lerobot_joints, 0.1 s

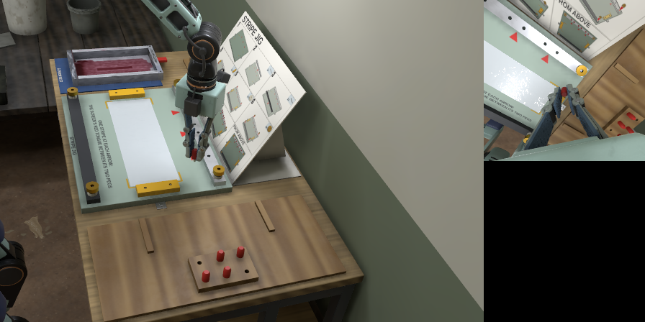R joints -16 46 -27 94 26 46 107, 562 -30 112, 0 -1 -100, 78 -63 0, 14. Torso joints 428. Base. Camera 241 -1023 943, 32 71 -63, 94 -32 12
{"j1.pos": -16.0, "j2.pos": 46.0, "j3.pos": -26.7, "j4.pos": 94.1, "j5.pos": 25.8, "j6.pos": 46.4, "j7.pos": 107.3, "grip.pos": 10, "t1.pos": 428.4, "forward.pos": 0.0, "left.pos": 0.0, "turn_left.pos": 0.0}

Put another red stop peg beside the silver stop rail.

{"j1.pos": -21.5, "j2.pos": 47.4, "j3.pos": -26.6, "j4.pos": 91.2, "j5.pos": 26.1, "j6.pos": 47.9, "j7.pos": 113.6, "grip.pos": 0, "t1.pos": 428.4, "forward.pos": 0.0, "left.pos": 0.0, "turn_left.pos": 0.0}
